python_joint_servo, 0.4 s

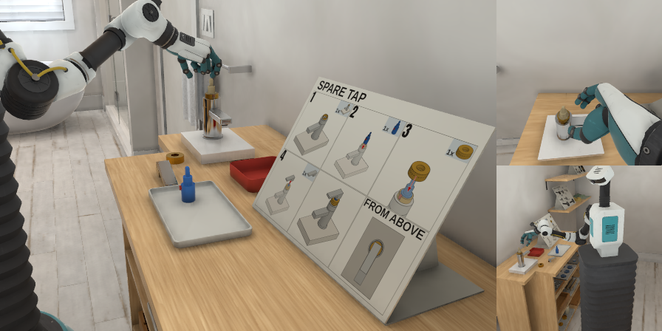R joints 8 37 110 15 -68 72, 530 -412 1073, 47 27 -84, 64 -76 11, 45, tips 15 17 125, 24 77 125, 6 77 125, -10 40 66, -21 39 59. Torso joints 455. Base. Camera -375 -1354 1286, 71 61 -34, 65 -76 0
arm.servo_j([0.148, 0.645, 1.924, 0.256, -1.187, 1.252])
arm.gripper.move(0.045)
arm.move_thumb(0.015, 0.017, 0.125)
arm.move_index(0.024, 0.077, 0.125)
arm.move_middle(0.006, 0.077, 0.125)
arm.move_ring(-0.010, 0.040, 0.066)
arm.move_little(-0.021, 0.039, 0.059)
torso.move(0.455)
base.move(0.000, 0.000, 0.000)

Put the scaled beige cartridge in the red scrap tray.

arm.servo_j([0.339, 0.419, 1.838, -0.046, -1.446, 1.435])
arm.move_thumb(0.015, 0.016, 0.125)
arm.move_little(-0.021, 0.039, 0.060)
